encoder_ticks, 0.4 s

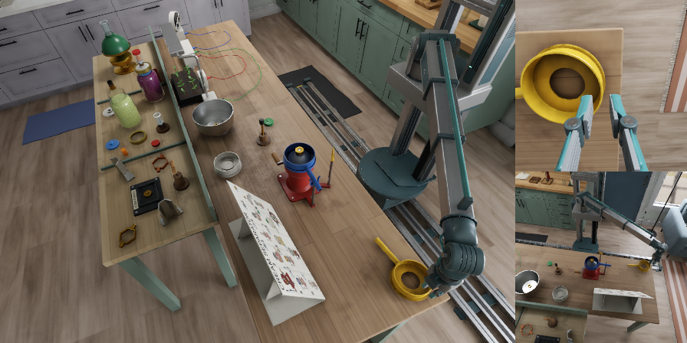R joints -53 90 266 266 0 -90 -127, 649 790 85, 0 0 -100, 0 100 0, 20. Torso joints 629. Camera 1167 917 1071, -16 -62 -77, -93 36 -9
1446,3068,266,266,2047,1026,604,20,629

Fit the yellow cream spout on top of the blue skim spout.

1447,3055,266,266,2048,1040,604,20,629
